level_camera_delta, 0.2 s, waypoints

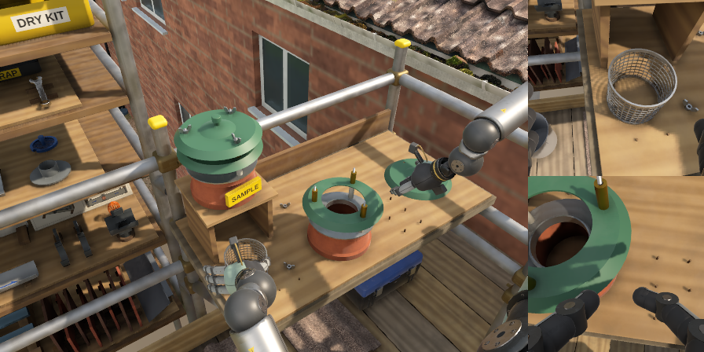R 367 803 917, -42 76 49, 74 -2 67, 27, tips 0 -23 145, 23 103 129, 0 22 147, -23 102 129. L -93 826 650, -23 64 73, 95 -2 32, 126, tips 0 76 145, 23 -74 147, 0 -74 147, -23 -74 147. Base. Camera 1052, -2 63 77, 100 4 0

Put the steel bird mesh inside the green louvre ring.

R528493543501500502501t500499500i500501499m500500500r500501500 L505528545489497497500 B500500500
